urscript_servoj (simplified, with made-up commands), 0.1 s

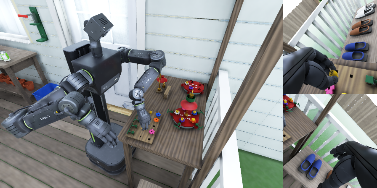R joints 140 98 -113 125 88 -81 19, 402 -381 248, 0 0 -100, 99 17 0, 81, tips 13 -10 103, 18 89 104, 3 90 105, -11 90 102, -24 88 86. L joints 99 4 -110 105 50 -59 87, 451 -141 82, 5 -3 -100, -85 53 -6, 9, tips 13 -28 104, 20 -50 105, 5 -48 105, -8 -34 51, -18 -33 46. Torso joints 676. Base. Camera 711 -630 774, -38 68 -62, 88 48 0
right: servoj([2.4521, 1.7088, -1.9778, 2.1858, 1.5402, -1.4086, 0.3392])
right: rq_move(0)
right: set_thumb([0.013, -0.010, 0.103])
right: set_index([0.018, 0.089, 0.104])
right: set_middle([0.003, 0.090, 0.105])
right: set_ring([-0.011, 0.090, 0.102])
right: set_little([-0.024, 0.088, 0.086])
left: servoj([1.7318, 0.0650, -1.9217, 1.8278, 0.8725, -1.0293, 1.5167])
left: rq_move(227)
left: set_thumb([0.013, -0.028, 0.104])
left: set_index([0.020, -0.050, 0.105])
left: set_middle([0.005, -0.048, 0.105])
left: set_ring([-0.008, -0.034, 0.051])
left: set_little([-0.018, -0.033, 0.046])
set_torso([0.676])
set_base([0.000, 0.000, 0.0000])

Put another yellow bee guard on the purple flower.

right: servoj([2.4509, 1.7103, -1.9788, 2.1864, 1.5385, -1.4071, 0.3385])
left: servoj([1.8567, 0.2044, -1.8621, 1.9214, 1.0260, -1.0266, 1.4043])
left: rq_move(255)
left: set_thumb([0.014, -0.036, 0.102])
left: set_index([0.019, -0.045, 0.104])
left: set_middle([0.005, -0.044, 0.104])
left: set_ring([-0.009, -0.034, 0.049])
left: set_little([-0.018, -0.034, 0.044])
set_torso([0.677])
